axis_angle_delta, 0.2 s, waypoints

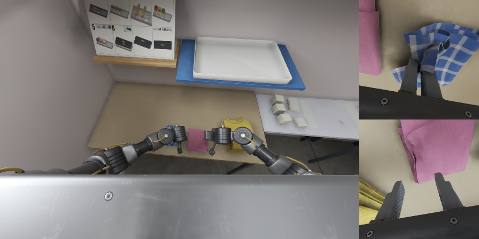R 436 -178 853, 36 9 -93, 10 99 13, 48. L 459 13 806, 33 5 -94, 11 99 9, 7. Base. Head 0 60. Camera 117 0 1621, 50 0 -87, 0 -100 0

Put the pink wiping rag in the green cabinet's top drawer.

right position: 1.0 0.8 -3.3; rotation: -0.89 0.45 0.01 2.2
left position: 0.1 1.0 3.0; rotation: -0.40 0.40 0.82 0.2; gripper: 0.7
base: 0.0 0.0 0.0
head: 0.0 -0.2
